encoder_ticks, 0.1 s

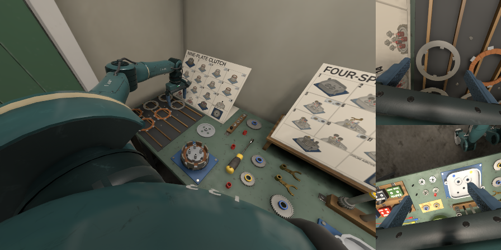R joints 118 -11 65 120 50 99 62, 191 -453 352, 0 0 -100, 0 100 0, 110. L joints 79 59 -91 49 -88 79 -105, 508 555 46, -1 0 -100, -100 8 1, 107. Torso joints 416. Base. Head 44 46. Camera 88 56 500, 50 48 -72, 69 -72 0
3394,1921,2791,3414,2622,3175,2749,110,2946,2718,1018,2605,1051,2950,853,107,416,0,0,2048,2548,2574

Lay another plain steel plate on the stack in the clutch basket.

3393,1920,2791,3414,2623,3175,2749,110,2946,2724,1018,2617,1047,2943,864,107,416,0,0,2048,2548,2574
